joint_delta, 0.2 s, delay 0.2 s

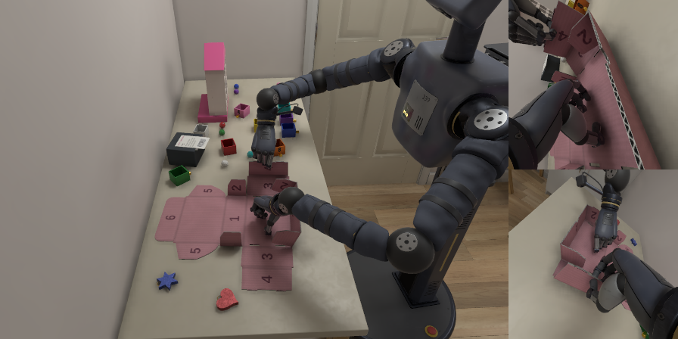R joints 49 44 -52 100 81 -70 -32, 508 -142 88, 0 -1 -100, 27 96 -1, 0, tips 18 39 105, 19 53 107, 7 45 62, -10 43 56, -22 41 51. L joints 57 32 -78 88 71 -41 -45, 561 39 1, 36 0 -93, -3 100 -1, 30, tips 15 -16 107, 16 -78 108, 6 -44 74, -10 -41 66, -22 -39 60. Torso joints 710. Base. Camera 699 831 849, -11 -78 -62, -99 16 -2

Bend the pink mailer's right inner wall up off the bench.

R588412436460430391585500t504520486i505481482r500500500l501500501 L487494493481506509485496t506497502i501503502r500500500l500500500 T499 B500500500
